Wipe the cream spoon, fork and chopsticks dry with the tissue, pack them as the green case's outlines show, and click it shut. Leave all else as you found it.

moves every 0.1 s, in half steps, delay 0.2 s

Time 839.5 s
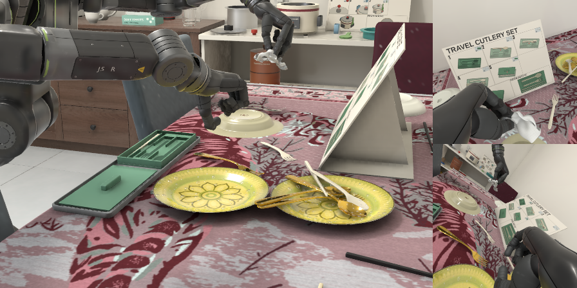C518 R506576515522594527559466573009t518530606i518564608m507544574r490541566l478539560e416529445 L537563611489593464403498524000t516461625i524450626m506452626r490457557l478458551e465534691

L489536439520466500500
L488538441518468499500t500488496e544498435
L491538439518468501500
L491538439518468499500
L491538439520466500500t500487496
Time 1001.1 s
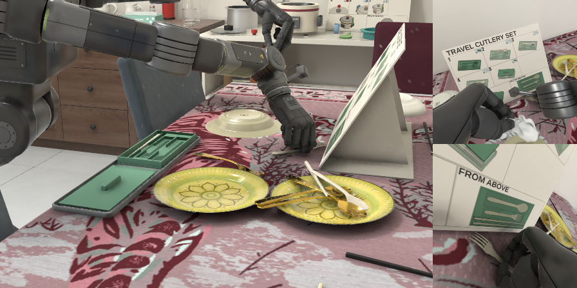C518 R549611569500600499558500419000t518536606i519554608m507544566r490541559l479540553e479544534 L538560616486590460406500533000t517461625i524450626m506455625r490457556l478458551e462524695

R494480499
R488478500
R482478499
R476476500
R471476501
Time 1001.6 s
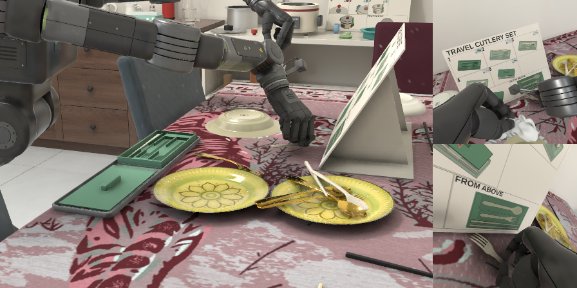C518 R547607569500600499558499419000t518536606i519554608m507545565r490542558l478541552e480542531 L538560616486590459406500533000t517461625i524450626m506455625r490457556l478458551e462524695

R480484500
R490494498
hold
hold
hold
hold
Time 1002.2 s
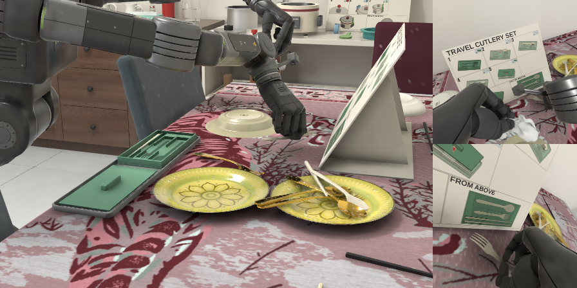C518 R543604569500600499558499418000t518536606i519554608m507545565r490542558l478541552e481541528 L538560616486590459406500533000t517461625i524450626m506455625r490457556l478458551e462524695

hold
R486492501500484500500
R473488503500468500500
R467486502500462500500
R469488503502462500500e501486451
R469488503502462500500e500482455
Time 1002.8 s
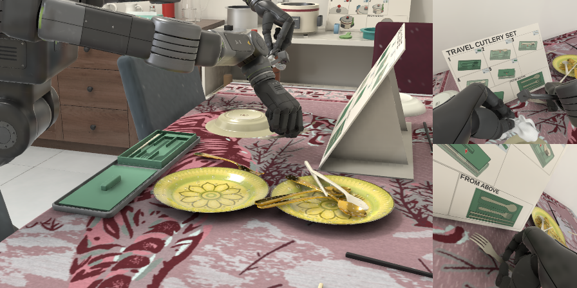C518 R539602570500600499572499430000t518536606i519554608m507545565r490542558l478541552e481540520 L538560616486590459406500533000t517461625i524450626m506455625r490457556l478458551e462524695

R469488503500462500500
R467486502500462500500
R467486502500462500500
R469486503500460500500
R469488503500462500500
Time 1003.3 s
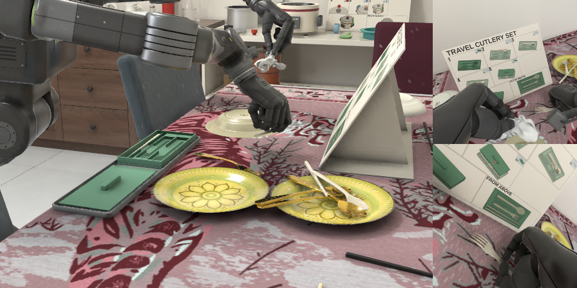C518 R531600571500600500591499459000t518536606i519554608m507545565r490542558l478541552e480536508 L538560616486590459406500533000t517461625i524450626m506455625r490457556l478458551e462524695

R465488504502462502500
R463488504502462502500e491486462
R461488503500462500500e490484464
R461492503500462500500e490488466
R461496503500460500500e488492465
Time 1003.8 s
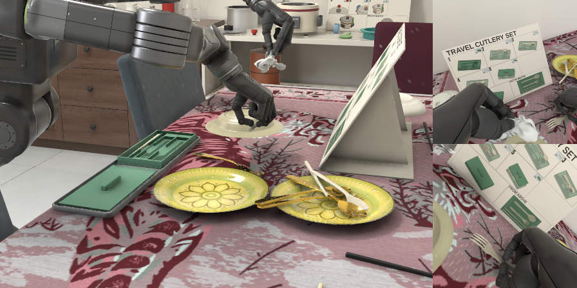C518 R522597572500600500600500493000t518536606i519554608m507545565r490542558l478541552e477533498 L538560616486590459406500533000t517461625i524450626m506455625r490457556l478458551e462524695

R461496503500460500500e488492465
R463496504502462500500t499503499i501495497r500501499e487492469
R461500501502462500500
R457502500500462500500
R453504504500462500500
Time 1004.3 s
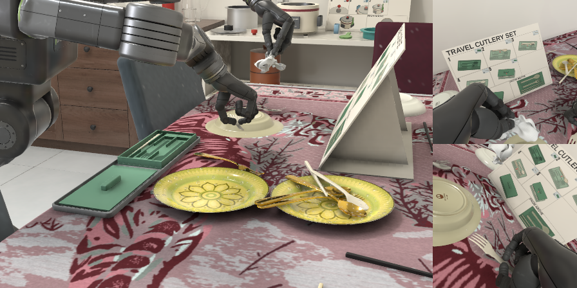C518 R512597574500600500596500528000t518535606i519554608m507545565r490542557l478541552e474531490 L538560616486590459406500533000t517461625i524450626m506455625r490457556l478458551e462524695

R451504503500462502500
R451504503500462502500
R451504503502460500500
R451504503502462500500e489490480
R451506503500462500500e493486484
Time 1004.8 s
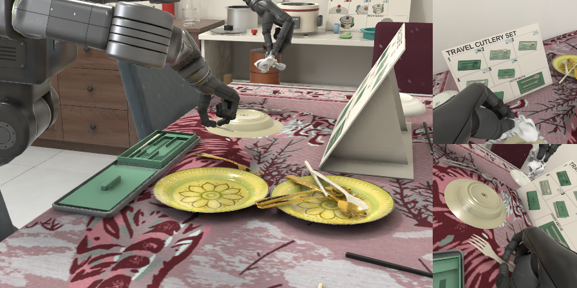C518 R500598575500600500580500560000t518535606i519554608m507545565r490542557l478541552e471531483 L538560616486590460406500533000t517461625i524450626m506455625r490457556l478458551e462525695

R451504503500462500500
R451504503500462500500
R451504503500462502500
R451506503500460502500
R451504503502462500500
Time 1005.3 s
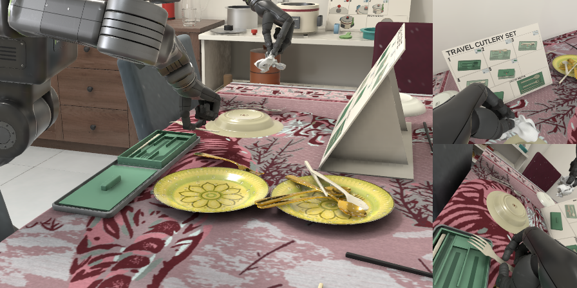C518 R487600576500600500555500584000t518535606i519554608m507545565r490542557l478541552e469528480 L538560616486590460406500533000t517461625i524450626m506455625r490457556l478458551e462525695

R451504503502462500500e502478502
R453504504500464500500
R471502503500478500500
hold
hold
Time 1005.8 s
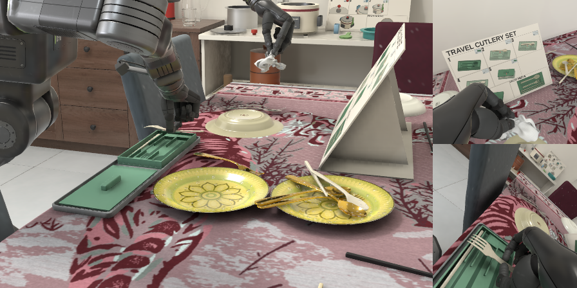C518 R476601577500600500527500596000t518535606i519554608m507545565r490542557l478541552e470524481 L538560616486590460406500533000t517461625i524450626m506455625r490457556l478458551e462524695

R498498498500500500500
hold
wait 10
R498506500
R498516500
R498518500
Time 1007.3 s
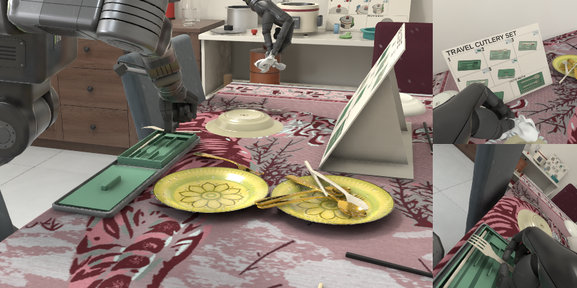C518 R476602577500600500527500596000t518535606i519554608m507545565r490542557l478541552e469524481 L538560616486590460406500533000t517461625i524450626m506455625r490457556l478458551e462524695

R498516500
R498512500
R498510498
hold
hold
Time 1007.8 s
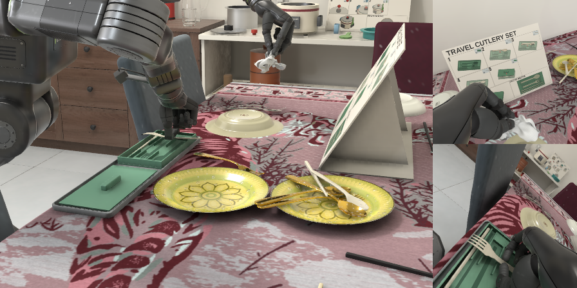C518 R476606577500600500527500596000t518535606i519554608m507545565r490542557l478541552e470527481 L538560616486590460406500533000t517461625i524450626m506455625r490457556l478458551e462524695

R498498500
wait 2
Rt500502499i500498498
Rt499500500i500499500
Rt500499500i500501500
Rt500498500i500502500
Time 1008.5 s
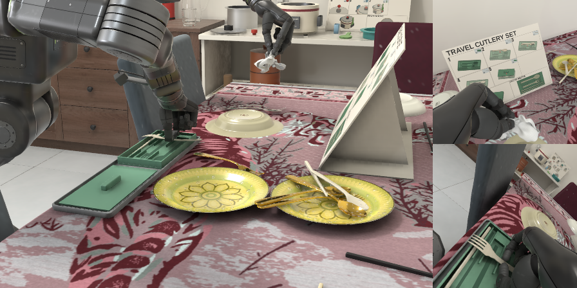C518 R476607577500600500527500596000t518535607i519554608m507545565r490542557l478541552e470528481 L538560616486590460406500533000t517461625i524450626m506455625r490457556l478458551e462524695

Rt500497500i500503500
Rt500494500i499508500m500499503r500500502l500500502
Rt500496500i499508500m500499505r500499504
Rt500498500m500499507l501498504
Ri499502500m500500506l500499503
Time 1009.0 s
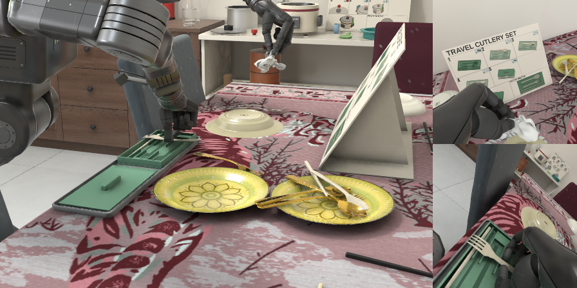C518 R476607577500600500527500596008t517530606i519561608m507544567r490542559l478541553e470528481 L538560616486590460406500533000t517461625i524450626m506455625r490457556l478458551e462524695

Rr500500502
Rm499500502r500500502l500500502
Rr500500502
Rm500500501r500500502
Rm500500501r500500502l500500501
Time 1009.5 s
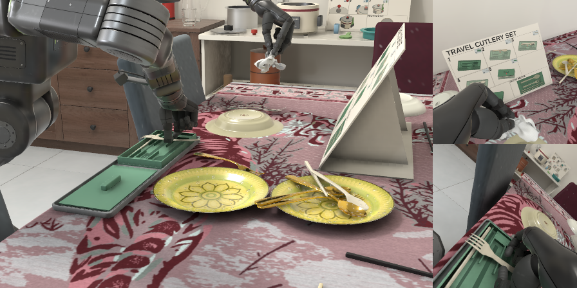C518 R476606577500600500527500596009t517530606i518563608m506544573r490541563l478540557e470528481 L538560616486590460406500533000t517461625i524450626m506455625r490457556l478458551e462524695

hold
Rl501500501
Rr500499501
R498496500
R498486500r500499501l500499501
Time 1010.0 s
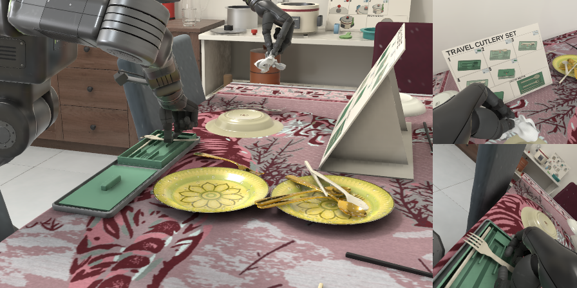C518 R476606577500600500527500596009t517530606i518564608m506543574r490541565l479540559e470528481 L538560616486590460406500533000t517461625i524450626m506455625r490457556l478458551e462524695

R500474498
R503472496507500497500
R505472493513500494500
R510470488524502492500
R515468484532504490500
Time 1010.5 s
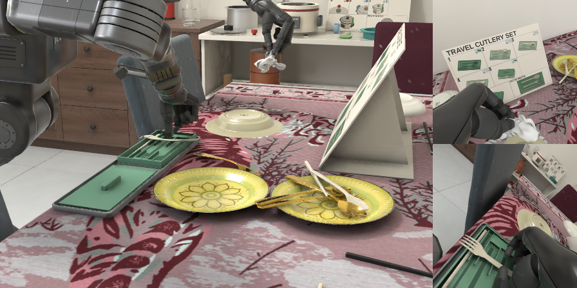C518 R477601577502600504527495596009t517530606i518564608m506543574r490540566l478539559e468526478 L538560616486590459406500533000t517461625i524450626m506455625r490457556l478458551e462524695

R518466481537504488500
R522466482537504486500
R524468482537504486500
R521472483537504488500
R521472483539504487500
